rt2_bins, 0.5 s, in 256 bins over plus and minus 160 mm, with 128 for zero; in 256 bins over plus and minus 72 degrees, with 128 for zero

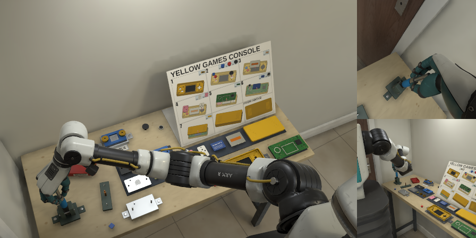R 562 -430 939, 0 0 -100, 84 54 0, 9, tips 15 35 124, 24 58 126, 6 59 125, -10 40 59, -21 40 53. Base. Camera 361 111 1993, -16 -57 -80, -97 22 4

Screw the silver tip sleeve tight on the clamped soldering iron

0 128 129 128 128 129 33 255 128 129 128 128 128 128 128 127 127 127 129 126 128 129 127 128 128 128
